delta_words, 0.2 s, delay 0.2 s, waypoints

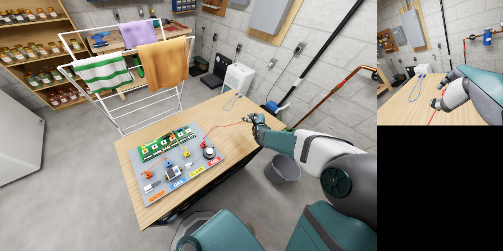R 335 542 488, -36 59 73, 88 -5 48, 16, tips 15 25 125, 15 69 125, 6 43 74. Base. Head 58 52. Camera 684, 0 79 62, 100 0 0

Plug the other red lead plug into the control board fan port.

R right 4 away 6 tipnear 3 ccw 3 tipright 7 close 4t500506499i501496500m500500500 B500500500 E496500
